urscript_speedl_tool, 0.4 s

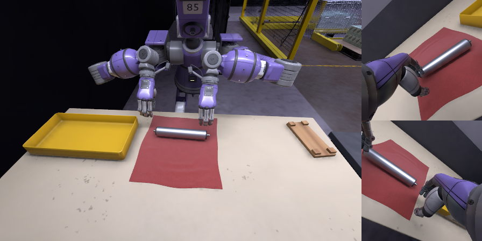R -137 441 575, 0 100 2, -13 1 -99, 42, tips 15 18 125, 21 75 125, 4 76 125, -12 76 122. L 83 444 520, 0 100 0, 14 0 99, 42, tips 15 -19 125, 21 -75 125, 4 -75 125, -13 -76 122. Base. Camera 507, -1 66 75, 100 2 0

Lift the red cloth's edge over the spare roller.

speedl(in_tool([0.053, -0.003, 0.084, 0.00, 0.00, 0.00]), a=5) # right
rq_move(144) # right
set_thumb([0.000, 0.000, 0.000]) # right
set_index([0.000, 0.000, 0.000]) # right
set_middle([0.000, 0.000, 0.000]) # right
set_ring([0.000, 0.000, 0.000]) # right
speedl(in_tool([-0.056, 0.068, 0.084, -0.01, 0.01, -0.04]), a=5) # left
rq_move(144) # left
set_thumb([0.000, 0.000, 0.000]) # left
set_index([0.000, 0.000, 0.000]) # left
set_middle([0.000, 0.000, 0.000]) # left
set_ring([0.000, 0.000, 0.000]) # left
set_base([0.000, 0.000, 0.000])
